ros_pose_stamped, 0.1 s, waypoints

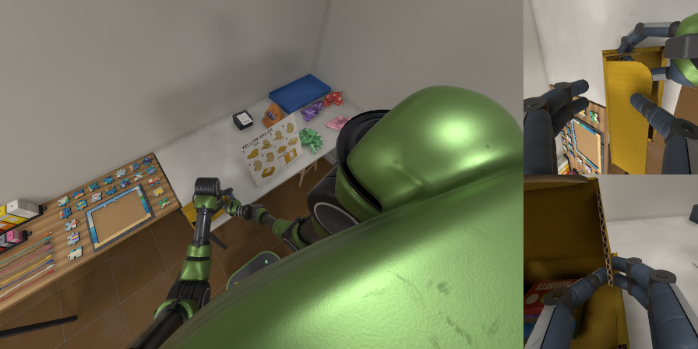R 547 -103 97, 98 7 -18, 7 -100 0, 0, tips 0 -6 144, 12 7 146, -12 8 146. L 504 -60 215, 58 -6 -81, -80 8 -59, 49, tips 0 32 145, 12 -34 147, -12 -34 147. Base. Camera 87 -41 1017, 41 -30 -86, -59 -80 0
right_pose: {position: {x: 0.5474, y: -0.1032, z: 0.0967}, orientation: {x: -0.767, y: -0.028, z: -0.641, w: 0.023}}
right_gripper: {position: 0.0000}
right_thumb: {thumb_x: 0.0000, thumb_y: -0.0063, thumb_z: 0.1440}
right_index: {index_x: 0.0115, index_y: 0.0074, index_z: 0.1463}
right_middle: {middle_x: -0.0115, middle_y: 0.0084, middle_z: 0.1461}
left_pose: {position: {x: 0.5043, y: -0.0599, z: 0.2153}, orientation: {x: -0.637, y: 0.706, z: -0.229, w: 0.207}}
left_gripper: {position: 0.0490}
left_thumb: {thumb_x: 0.0000, thumb_y: 0.0321, thumb_z: 0.1452}
left_index: {index_x: 0.0115, index_y: -0.0342, index_z: 0.1467}
left_middle: {middle_x: -0.0115, middle_y: -0.0338, middle_z: 0.1469}
base: {forward: 0.0000, left: 0.0000, turn_left: 0.000}

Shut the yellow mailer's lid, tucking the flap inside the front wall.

right_pose: {position: {x: 0.5470, y: -0.1028, z: 0.0981}, orientation: {x: -0.768, y: -0.031, z: -0.639, w: 0.022}}
right_gripper: {position: 0.0007}
right_thumb: {thumb_x: 0.0000, thumb_y: 0.0121, thumb_z: 0.1333}
right_index: {index_x: 0.0115, index_y: -0.0099, index_z: 0.1377}
right_middle: {middle_x: -0.0115, middle_y: -0.0076, middle_z: 0.1388}
left_pose: {position: {x: 0.5068, y: -0.0597, z: 0.1996}, orientation: {x: -0.640, y: 0.711, z: -0.215, w: 0.196}}
left_gripper: {position: 0.0528}
left_thumb: {thumb_x: 0.0000, thumb_y: 0.0369, thumb_z: 0.1461}
left_index: {index_x: 0.0115, index_y: -0.0343, index_z: 0.1467}
left_middle: {middle_x: -0.0115, middle_y: -0.0339, middle_z: 0.1468}
base: {forward: 0.0005, left: -0.0003, turn_left: 0.000}
